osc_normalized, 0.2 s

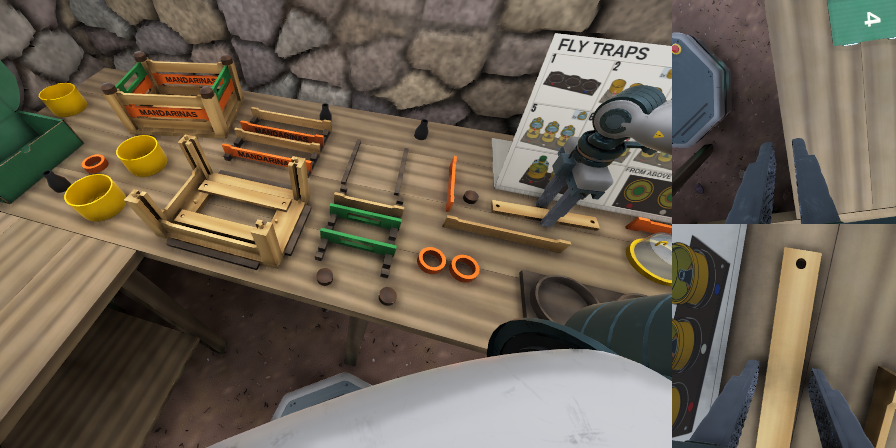R 365 -630 19, -4 -5 -100, -85 52 1, 50. L 381 434 219, 0 0 -100, 57 82 0, 18. Base. Head -18 54. Camera 122 -24 559, 55 -18 -81, -32 -95 0

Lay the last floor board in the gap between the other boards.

[0.002, 0.001, -0.009, 0.000, 0.000, 0.000, 0.22, 0.000, 0.000, 0.000, 0.000, 0.000, 0.000, 0.72, 0.000, 0.000, 0.000, 0.000, 0.000]
